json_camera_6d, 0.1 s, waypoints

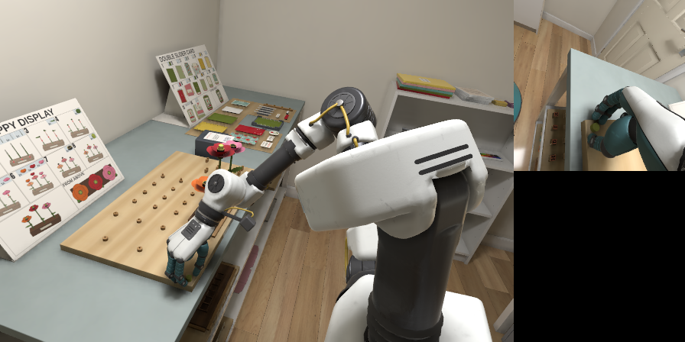R -157 241 730, -11 87 49, -71 27 -65, 21, tips 15 28 125, 24 65 125, 7 65 125, -10 40 66, -21 39 60. Base. Camera 618, 11 -87 -49
{"arm": {"position": [-0.157, 0.241, 0.730], "rotation": [0.695, 0.419, -0.584, -0.710, 0.274, -0.648], "gripper": 0.021, "thumb": [0.015, 0.028, 0.125], "index": [0.024, 0.065, 0.125], "middle": [0.007, 0.065, 0.125], "ring": [-0.010, 0.040, 0.066], "little": [-0.021, 0.039, 0.060]}, "base": [0.000, 0.000, 0.000]}

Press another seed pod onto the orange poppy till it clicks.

{"arm": {"position": [-0.157, 0.243, 0.731], "rotation": [0.695, 0.415, -0.587, -0.710, 0.268, -0.650], "gripper": 0.018, "thumb": [0.015, 0.032, 0.125], "index": [0.024, 0.062, 0.125], "middle": [0.007, 0.062, 0.125], "ring": [-0.010, 0.040, 0.066], "little": [-0.021, 0.039, 0.059]}, "base": [0.000, 0.001, -0.001]}
